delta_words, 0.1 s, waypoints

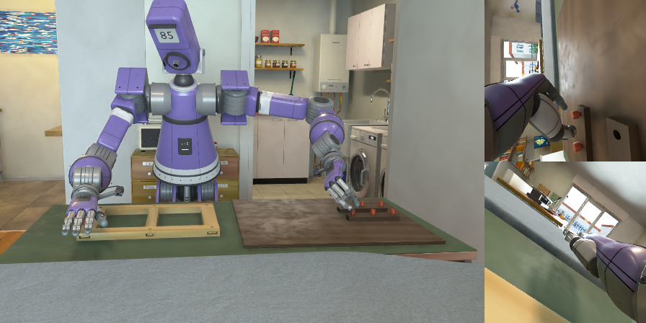R -347 373 980, 10 88 -46, 18 -47 -86, 30, tips 55 104 74, 27 143 97, 4 153 102, -17 145 98. L 313 330 1226, 60 67 -43, 58 0 82, 20, tips 15 -23 124, 15 -71 125, 7 -44 74, -10 -40 66. Base. Camera 1243, 0 17 99, 100 -1 0

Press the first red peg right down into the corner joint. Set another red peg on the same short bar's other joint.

R down 3 tipaway 0 close 1i500500501m500499501r500500500 L left 1 down 1 near 1 close 3t500498500i500504500m500500500r500500500 B500500500
